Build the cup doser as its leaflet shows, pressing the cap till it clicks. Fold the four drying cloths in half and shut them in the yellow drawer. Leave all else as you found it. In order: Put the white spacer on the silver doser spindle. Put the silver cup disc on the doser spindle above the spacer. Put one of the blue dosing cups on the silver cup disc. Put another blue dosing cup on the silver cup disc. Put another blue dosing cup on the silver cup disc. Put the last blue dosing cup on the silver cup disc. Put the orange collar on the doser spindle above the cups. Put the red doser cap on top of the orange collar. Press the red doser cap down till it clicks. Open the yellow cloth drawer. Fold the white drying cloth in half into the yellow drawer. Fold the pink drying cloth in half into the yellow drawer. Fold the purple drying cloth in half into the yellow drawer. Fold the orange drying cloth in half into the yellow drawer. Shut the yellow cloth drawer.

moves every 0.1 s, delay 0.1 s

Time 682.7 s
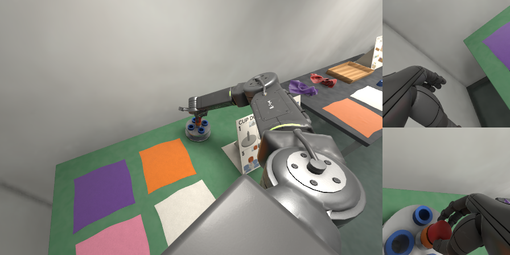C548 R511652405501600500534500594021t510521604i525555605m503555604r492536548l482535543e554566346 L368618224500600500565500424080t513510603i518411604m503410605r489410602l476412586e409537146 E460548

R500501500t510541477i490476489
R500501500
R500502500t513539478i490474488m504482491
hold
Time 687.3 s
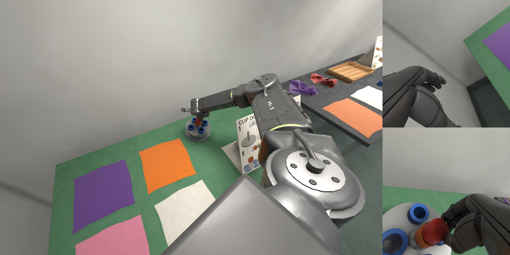C548 R513654406501600501534499594000t505537600i521551606m505545603r492537547l482536543e554567345 L368618224500600500565500424080t513510603i518411604m503410605r489410602l476412586e409537146 E460548

hold
Rt509509497m499495498
Rt509508496m499496498
Rt508505498i498491497m499498499r500499501
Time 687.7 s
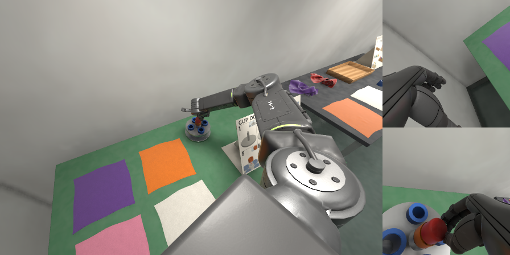C548 R514654406501600501534499594000t505537600i520550605m505546603r492537547l482536543e555567345 L368618224500600500565500424080t513510603i518411604m503410605r489410602l476412586e409537146 E460548

Rt507492503i500502500m500508502r500498502l501499503
Rt506477504i501515500m500520502r500499504l501498505
Rt505473504i501518500m501522502r500499505l501498506
Rt506473503i500516500
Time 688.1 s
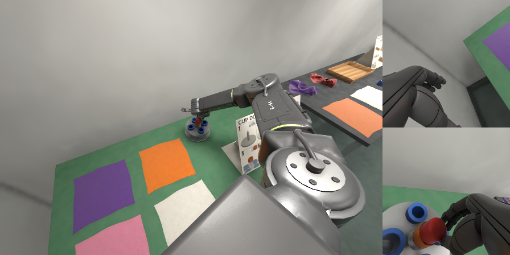C548 R514654406501600501534499594020t507526602i520558605m505559606r492535550l482534546e555567345 L367618224500600500565500424080t513510603i518411604m503410605r489410602l476412586e409537146 E460548

Rt506482500i499508500m500506500l500499502
Rt502495500i499502500r500500502l500500501
Rt500503500m500500499l500500501
Rr500500502
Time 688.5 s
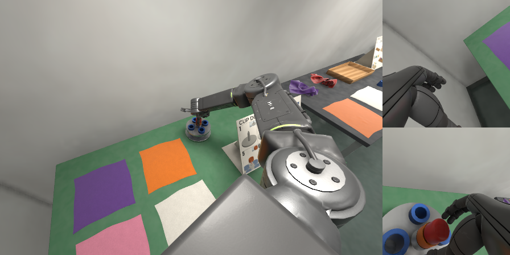C548 R514654406501600501534499594052t514505604i520569605m505569606r492534553l482533549e555567345 L368618224500600500565500424080t513510603i518411604m503410605r489410602l476412586e410537146 E460548

Rt499504500
Rr500499501
hold
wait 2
R495499498t500502500
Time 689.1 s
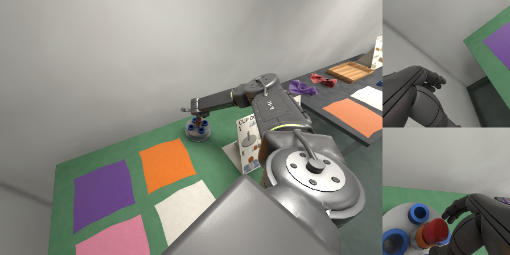C548 R514654406501600501534499594046t513510604i520568605m506569605r492534555l482533550e555567345 L368618224500600500565500424080t513510603i518411604m503410605r489410602l476412586e409537146 E460548

R489499497499499501500t500507500i500497500m500497500r500500499l500500499
R487498497t500502500i500498500m500498500r499500500l500499500
R490497497499499501500t500504500i500498500m500498500l500500499
R493497498499499501500t500499500r500500501l500500501
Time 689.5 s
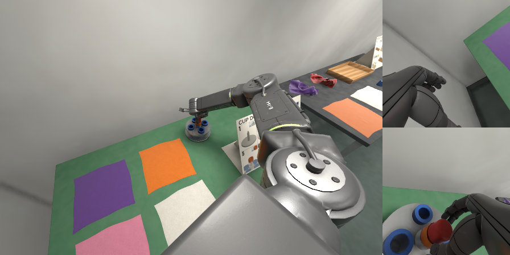C548 R511654405501600500534499594041t513514604i520567605m506567605r492534555l482533550e553567346 L368618224500600500565500424080t513510603i518411604m503410605r489410602l476412586e409537146 E460548

R495496498
R496497498
R497497499
R498498499500500501500
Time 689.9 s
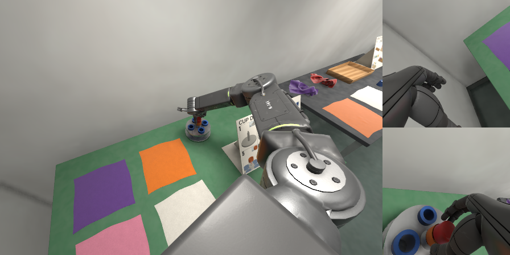C548 R508653405500600499533501594040t513513604i519566605m505566605r492534556l482533551e553567346 L368618224500600500565500424080t513510603i518411604m503410605r489410602l476412586e409537146 E460548

hold
hold
hold
Rt500505500i500495500m500495500
hold
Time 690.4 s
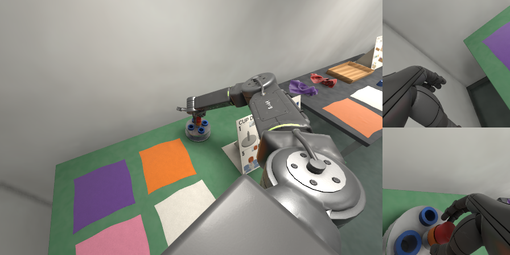C548 R508652405499600499533501594040t513513604i519566605m505567605r492534556l482533551e553567346 L368618224500600500565500424080t513510603i518411604m503410605r489410602l476412586e409537146 E460548

Ri500495500m500501500
Rt500504500i500495500
Ri500495500m500501500
Rt500504500i500494500
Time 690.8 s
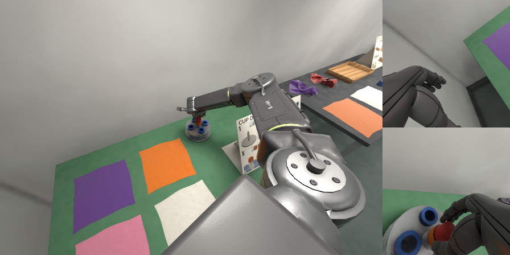C548 R508652405499600499533501594032t513518604i520560605m506567605r492534556l482533551e553567346 L368618224500600500565500424080t513510603i518411604m503410605r489410602l476412586e409537146 E460548

Rt500504500i500500499
Ri500501499
Rt500503500
Rt500503500
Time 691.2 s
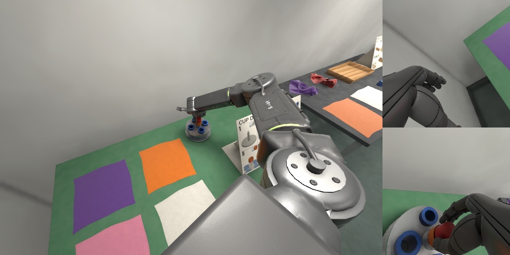C548 R508652405499600499533501594026t513524604i520559605m506567605r492534556l482533551e553567346 L368618224500600500565500424080t513510603i518411604m503410605r489410602l476412586e409537146 E460548

Rt500503500i500501500
Rt500503500
Rt500503500
Rt500499500i500501500
Rt500503499i500498500m500497499r500500499l500500499
Rt500505498m500496499r500500497l501500498
hold
Rt500506498i499498499r500500497l501500498
Rt500507498i499497499m500496499l500500498
Rt500508498m500495499r500500498l500500498
Ri500497500r500500498l500500498
Rr500500498
Rm499495499r500500498l500501498
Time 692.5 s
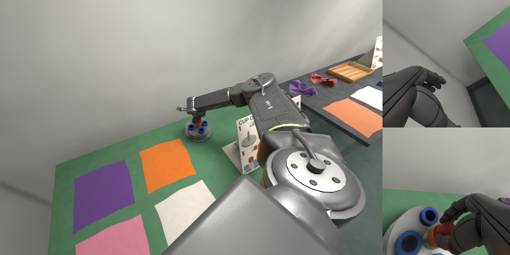C548 R508652405499600499533501594021t513528604i520558605m506566605r492533551l482533546e553567346 L368618224500600500565500424080t513510603i518411604m503410605r489410602l476412586e409537146 E460548

Rt500508498m499494499r500500498
R501498499i499497499r500501498l500501498
hold
Rt500509497i500496499m500493499l500501499
R502498499t500510497r500501499l500501499
R502497499t500512496i500496499m500492498
Ri499496499
R501497499r499501499
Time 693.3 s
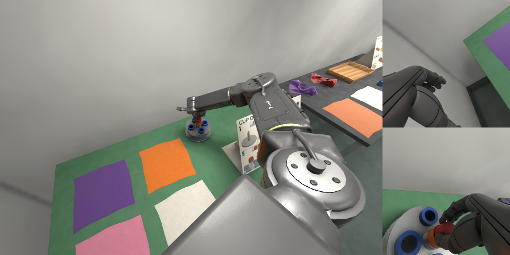C548 R508652405499600499533501594020t514528604i520556605m505565605r492535547l482535543e553566345 L368618223500600500565500424080t513510603i518411604m503410605r489410602l476412586e410537146 E460548

Rt499513496i499496499m500491498
R501499499
hold
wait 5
R502498499
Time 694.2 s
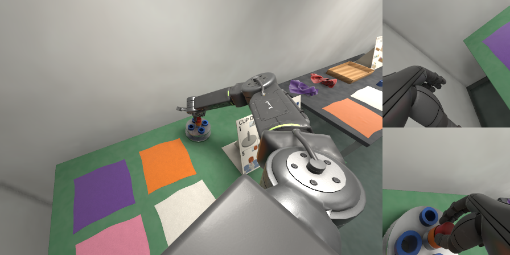C548 R508652405499600499533501594019t513529604i520556605m505565605r491536547l482535543e553566346 L368618223500600500565500424080t513510603i518411604m503410605r489410602l476412586e409537146 E460548

hold
hold
R502497499
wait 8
R501498499t499506498i500498500m500495499
R501499499t499500500i500499500m500499500
Rt500499500i500501500m500501500
Rt500499500i500502500m500502500
Rt500498500i500503500m500502500
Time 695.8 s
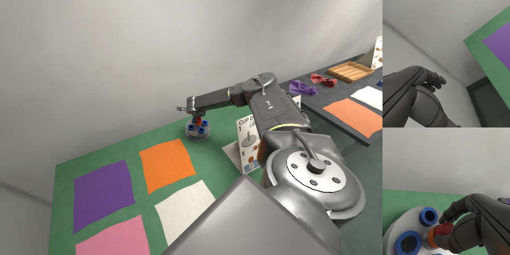C548 R508652405499600499533501594022t514527605i520557605m505566606r491536547l482535543e553566346 L368618223500600500565500424080t513510603i518411604m503410605r489410602l476412586e409537146 E460548

Rt500498500i500503500m500503500
Rt499486500i499510500m500507500r500500502l500499503
Rt499481500i500514500m500512499r500499503
Ri500511500m500509499r500498506l501499505
